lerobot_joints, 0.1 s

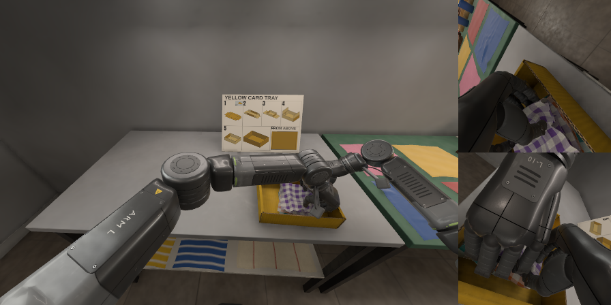R joints 55 55 -40 83 107 -81 -64, 494 -291 898, 3 15 -99, 16 98 15, 23, tips 15 28 124, 21 66 126, 4 66 125, -13 66 122, -27 68 109. L joints 90 -18 -93 62 84 -55 -24, 427 -275 885, 28 10 -96, 17 97 15, 25, tips 15 -27 124, 21 -66 125, 4 -67 125, -13 -67 122, -27 -69 109. Torso joints 258. Base. Head 2 34. Camera 117 0 1360, 79 3 -62, 4 -100 -1
{"right_j1.pos": 54.5, "right_j2.pos": 54.9, "right_j3.pos": -39.8, "right_j4.pos": 82.6, "right_j5.pos": 106.9, "right_j6.pos": -81.4, "right_j7.pos": -63.8, "right_grip.pos": 24, "right_thumb_x.pos": 15.1, "right_thumb_y.pos": 27.5, "right_thumb_z.pos": 124.3, "right_index_x.pos": 20.9, "right_index_y.pos": 66.1, "right_index_z.pos": 125.5, "right_middle_x.pos": 4.0, "right_middle_y.pos": 65.6, "right_middle_z.pos": 125.2, "right_ring_x.pos": -12.8, "right_ring_y.pos": 66.4, "right_ring_z.pos": 121.7, "right_little_x.pos": -27.5, "right_little_y.pos": 68.0, "right_little_z.pos": 109.3, "left_j1.pos": 89.6, "left_j2.pos": -18.4, "left_j3.pos": -92.8, "left_j4.pos": 61.9, "left_j5.pos": 84.4, "left_j6.pos": -55.5, "left_j7.pos": -24.3, "left_grip.pos": 26, "left_thumb_x.pos": 15.2, "left_thumb_y.pos": -26.6, "left_thumb_z.pos": 123.9, "left_index_x.pos": 21.0, "left_index_y.pos": -66.5, "left_index_z.pos": 125.1, "left_middle_x.pos": 4.0, "left_middle_y.pos": -67.2, "left_middle_z.pos": 125.2, "left_ring_x.pos": -12.8, "left_ring_y.pos": -67.4, "left_ring_z.pos": 121.6, "left_little_x.pos": -27.4, "left_little_y.pos": -69.5, "left_little_z.pos": 108.9, "t1.pos": 258.0, "forward.pos": 0.0, "left.pos": 0.0, "turn_left.pos": 0.0, "pan.pos": 2.1, "tilt.pos": 34.1}

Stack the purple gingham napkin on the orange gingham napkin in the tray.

{"right_j1.pos": 54.8, "right_j2.pos": 54.9, "right_j3.pos": -40.0, "right_j4.pos": 82.7, "right_j5.pos": 106.5, "right_j6.pos": -81.7, "right_j7.pos": -63.7, "right_grip.pos": 25, "right_thumb_x.pos": 15.1, "right_thumb_y.pos": 27.0, "right_thumb_z.pos": 124.4, "right_index_x.pos": 21.0, "right_index_y.pos": 66.9, "right_index_z.pos": 125.1, "right_middle_x.pos": 3.9, "right_middle_y.pos": 65.6, "right_middle_z.pos": 125.2, "right_ring_x.pos": -12.8, "right_ring_y.pos": 65.7, "right_ring_z.pos": 121.7, "right_little_x.pos": -27.1, "right_little_y.pos": 67.9, "right_little_z.pos": 109.6, "left_j1.pos": 89.4, "left_j2.pos": -18.4, "left_j3.pos": -92.6, "left_j4.pos": 61.7, "left_j5.pos": 84.4, "left_j6.pos": -55.1, "left_j7.pos": -24.3, "left_grip.pos": 27, "left_thumb_x.pos": 15.2, "left_thumb_y.pos": -26.7, "left_thumb_z.pos": 123.9, "left_index_x.pos": 20.9, "left_index_y.pos": -66.4, "left_index_z.pos": 125.1, "left_middle_x.pos": 4.0, "left_middle_y.pos": -67.8, "left_middle_z.pos": 125.2, "left_ring_x.pos": -12.8, "left_ring_y.pos": -67.4, "left_ring_z.pos": 121.6, "left_little_x.pos": -27.4, "left_little_y.pos": -69.5, "left_little_z.pos": 108.7, "t1.pos": 258.0, "forward.pos": 0.0, "left.pos": 0.0, "turn_left.pos": 0.0, "pan.pos": 1.9, "tilt.pos": 34.1}
